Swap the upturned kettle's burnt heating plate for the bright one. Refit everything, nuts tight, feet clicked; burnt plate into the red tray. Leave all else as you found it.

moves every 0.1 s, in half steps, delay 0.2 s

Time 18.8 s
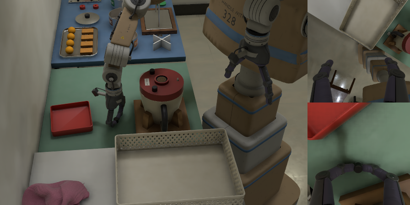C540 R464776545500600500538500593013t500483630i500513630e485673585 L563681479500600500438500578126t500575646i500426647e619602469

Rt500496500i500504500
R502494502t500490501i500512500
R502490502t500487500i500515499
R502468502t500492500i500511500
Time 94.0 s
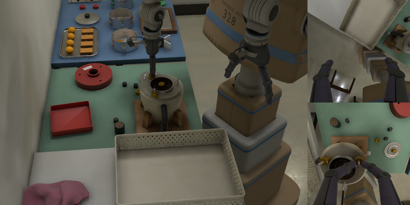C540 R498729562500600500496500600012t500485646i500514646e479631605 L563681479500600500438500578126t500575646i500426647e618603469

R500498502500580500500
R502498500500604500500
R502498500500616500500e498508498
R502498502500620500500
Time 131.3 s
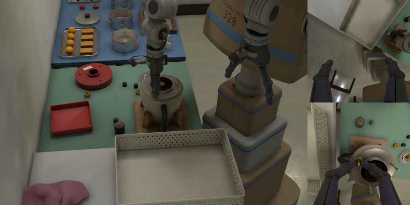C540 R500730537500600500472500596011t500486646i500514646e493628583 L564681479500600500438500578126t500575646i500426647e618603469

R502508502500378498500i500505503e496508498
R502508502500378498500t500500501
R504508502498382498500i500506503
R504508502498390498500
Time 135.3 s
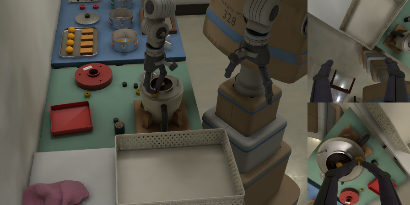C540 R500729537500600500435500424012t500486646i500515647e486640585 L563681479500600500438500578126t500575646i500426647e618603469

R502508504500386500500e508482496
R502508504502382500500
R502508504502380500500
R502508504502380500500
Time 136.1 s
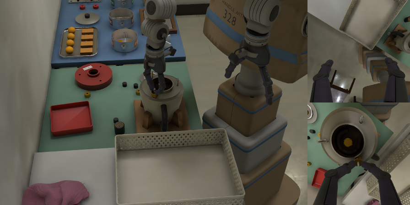C540 R500730537500600500560500420011t500485646i500513645e489633584 L563681478500600500438500578126t500575646i500426647e618603469

R500508504500378502500i500502503
R500508504500380502500e506498494
R500508504500378500500i500502503e500506496
R500508504500382500500e500506496
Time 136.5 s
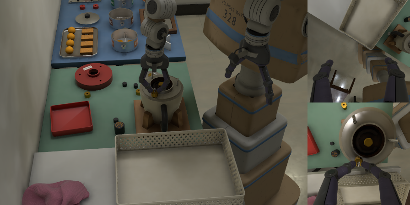C540 R500730537500600500600500496012t500485646i500514646e492628583 L564681478500600500438500578126t500575646i500426647e618603469

R500508504500380502500e498508496
R500508504500378502500i500503502e500506494
R500508504500380502500e498508496
R500508504498382502500e498508498
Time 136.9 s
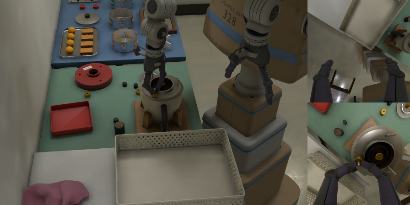C540 R500730537500600500557500582011t500485646i500513646e493628583 L563681479500600500437500578126t500575646i500426647e618603469

R500508504500382500500t500500499e498508498
R500508502500378500500e498510496
R500508502500380500500e498508496
R500508502498380500500i500504503e496508498
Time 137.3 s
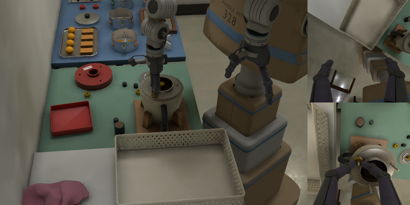C540 R500730537500600500471500596011t500485646i500513646e493628583 L564681479500600500438500578126t500575646i500426647e618603469

R500508502498382500500e498506498
R502508502500380498500t500500501e498508498
R502508502500380498500e502502496
R504506502500388498500t500501501i500505503
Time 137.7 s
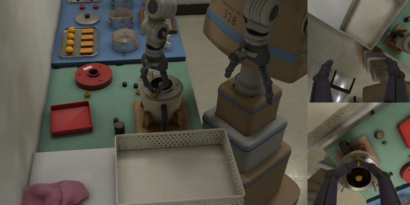C540 R500730537499600500407499537011t500485645i500513646e493628583 L563681479500600500438500578126t500575646i500426647e618603469

R504498502500432500500i500506503
R502490504500480500500
R502488502500540500500
R502492502498588500500t500499500i500499499
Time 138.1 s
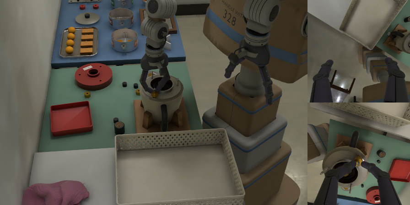C540 R500729537499600500406499466011t500486646i500514647e495626582 L563681478500600500438500578126t500575646i500426647e618603469

R502498504498608500500i500497498
R502498504500612498500
R500498502500612500500i500498499
R500498502500614500500
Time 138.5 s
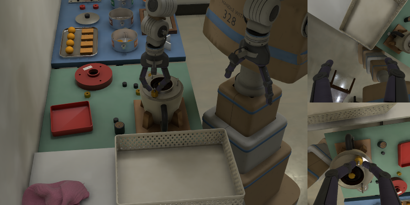C540 R500728537500600500402500519014t500485646i500516648e492628584 L563681478500600500438500578126t500575646i500426647e618603469

R502498502500614500500
R502498502500612500500
R502498502500614500500e494518498
R502498502500612500500
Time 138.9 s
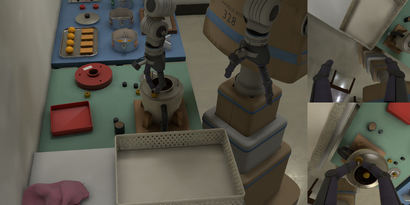C540 R500728537500600500440500580013t500485646i500515647e489633585 L563681478500600500438500578126t500575646i500426647e618603469

R502498502500612500500e496510500
R502498502500614500500
R500498502500614500500
R500498502500612500500e498506500
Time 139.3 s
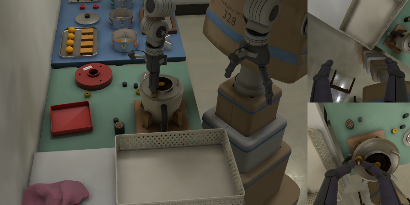C540 R500728537500600500531500595013t500485646i500515647e487636585 L563681479500600500438500578126t500575646i500426647e618603469

R502498504500612500500
R502496502500612500500e502500496
R502498502500614500500e502500496
R502498502500614500500e502498498
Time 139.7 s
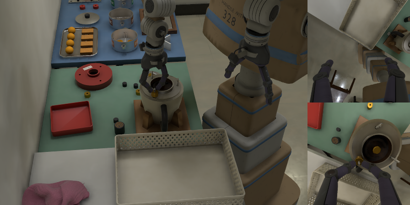C540 R500728537500600500592500539013t500485646i500515647e486638585 L563681479500600500438500578126t500575646i500426647e618603469

R502498502500614500500e502502496
R500498502500606500500
R502508502500566500500
R500518504500516500500
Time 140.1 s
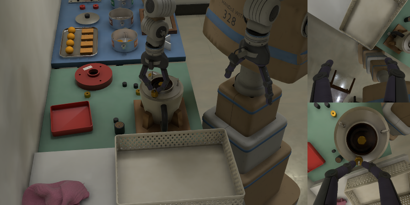C540 R500728537500600500590500456013t500485646i500515647e487637585 L563681479500600500437500578126t500575646i500426647e618603469

R502512504500460500500
R500508504500418500500e506488496
R500508504500400500500
R500506504500392500500
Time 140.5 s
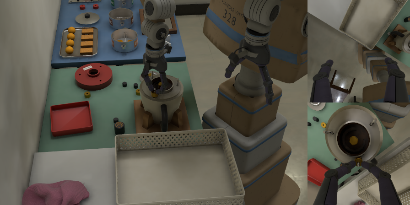C540 R500730537500600500582500443012t500485646i500514646e486639585 L564681479500600500438500578126t500575646i500426647e618603469

R500506504500392500500t500501499
R500508504500390502500
R500508504500394502500t500501500
R498506504500392502500t500501500i500500501
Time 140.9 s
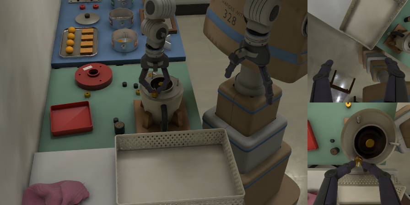C540 R500730537500600500599500516012t500485646i500514646e488635585 L563681479500600500438500578126t500575646i500426647e618603469

R498506504500392500500t500506498i500493498
R500508504500392500500t500510496i500485495
R500506504500394502500t500512495i500482493
R500506502500394502500
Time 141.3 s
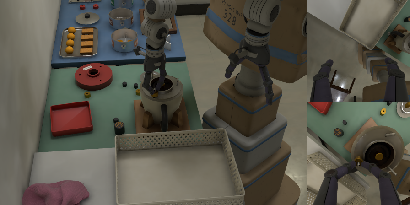C540 R500730537500600500559500581012t500486646i500514646e490632584 L564681478500600500438500578126t500575646i500426647e618603469

R500506502500394500500
R500506502500394500500
R500506502500392500500e504502494
R502506502500400500500e494512500
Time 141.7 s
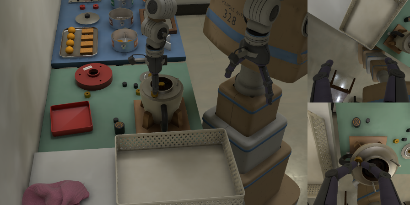C540 R500730537500600500495500600009t500488645i500513645e492629583 L563681479500600500438500578126t500575646i500426647e618603469

R502506502498436500500
R502506502498476500500
hold
hold
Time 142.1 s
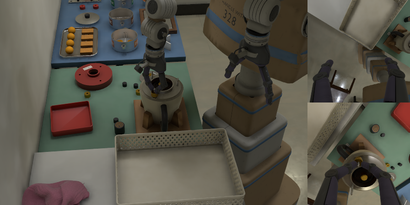C540 R500730537500600500428500570009t500488645i500513645e492628583 L563681479500600500438500578126t500575646i500426647e618603469

R502504502
R502502502t500505498i500489496
R502500502t500495500i500501499
Rt500489501i500510501
R502504502t500487501i500512501
R502508502t500487502i500512502
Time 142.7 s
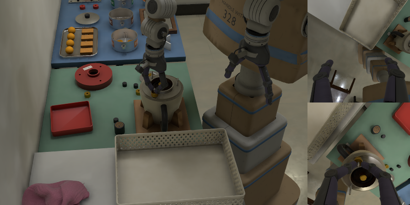C540 R500730537500600500426500568010t500487644i500513645e492628583 L563681479500600500437500578126t500575646i500426647e618603469

R502508502t500495501i500505501
R500506502t500500501
R500504502t500502500
hold
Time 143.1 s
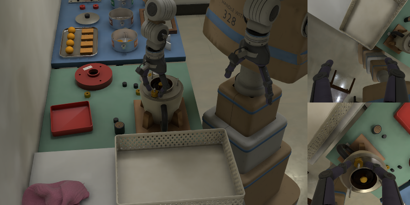C540 R500732537500600500426500567034t500474646i500524647e492629583 L563681478500600500438500578126t500575646i500426647e618603469

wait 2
Rt500505500i500495500
hold
R502500504t500505500i500495500
Rt500505500i500495500
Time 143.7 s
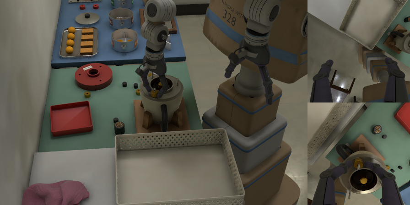C540 R500732537500600500426500567030t500477646i500524647e492630582 L563681479500600500438500578126t500575646i500426647e618603469

Rt500501500i500495500
R500498502t500501500i500499500
Rt500506498i500492497
R502498502500496500500t500512496i500485494
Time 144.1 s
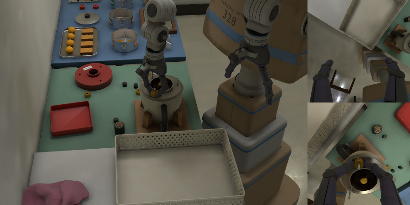C540 R500733537500600499426500567021t500481647i500519647e492630582 L563681478500600500438500578126t500575646i500426647e618603469

R502496502500478500500t500515494i500481492
R500496502500458500500
R500494502500450500500i500480492e498504500
R500492502500448500500
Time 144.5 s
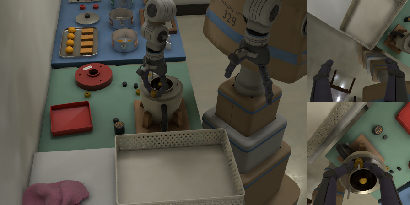C540 R500733537500600500421500562019t500482646i500518646e492630582 L563681478500600500438500578126t500575646i500426647e618603469

R500494504500446500500
R502492504500450500500e502498500
R502474502500470500500e498496506
R500454502e499484512
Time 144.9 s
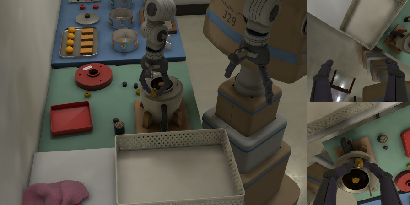C540 R500732537500600500404500527019t500482646i500518646e493629582 L563681479500600500438500578126t500575646i500426647e618603469

R498444504
R490444503500504500500
R466458508500520500500
R435474515500540500500
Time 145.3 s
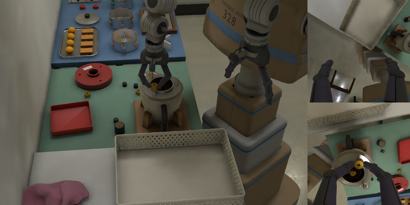C540 R500725537500600500401500513018t500482646i500518646e493625585 L563681479500600500438500578126t500575646i500426647e618603469

R413496520500554500500
R403516521500560500500
R407540519500564500500e468556502
R417560518500566502500e466574498
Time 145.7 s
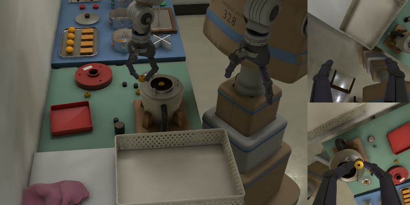C540 R489718539500600500406500534018t500482646i500518646e489624591 L563681478500600500438500578126t500575646i500426647e618603469

R431576514500564502500e474578491
R441586513500562502500e483582485
R443590511500562502500e487590483
R447590511500560502500e495592478
